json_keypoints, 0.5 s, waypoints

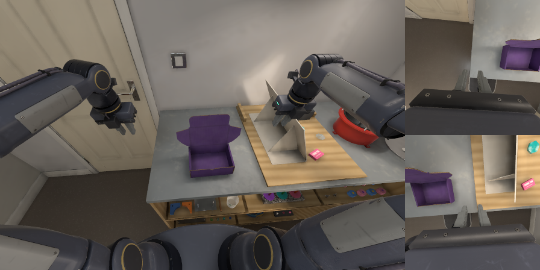R 442 -330 326, 17 1 -98, 0 -100 -1, 24. L 441 228 328, 17 0 -99, 0 -100 0, 24. Base. Head -4 48. Camera 51 -9 717, 67 -5 -74, -8 -100 0
{"right": {"points": [421.5, -331.6, 444.0, 442.3, -308.2, 326.1, 442.3, -352.1, 325.6]}, "left": {"points": [421.0, 228.3, 446.1, 441.3, 206.4, 327.8, 441.3, 250.4, 327.8]}, "base": [0.0, 0.0, 0.000], "head": [-0.077, 0.836]}

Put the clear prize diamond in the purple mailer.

{"right": {"points": [419.5, -325.9, 446.9, 440.4, -303.1, 328.9, 440.5, -347.0, 328.6]}, "left": {"points": [419.2, 233.6, 446.0, 439.6, 211.4, 327.8, 439.5, 255.4, 327.7]}, "base": [4.9, -20.0, 0.002]}
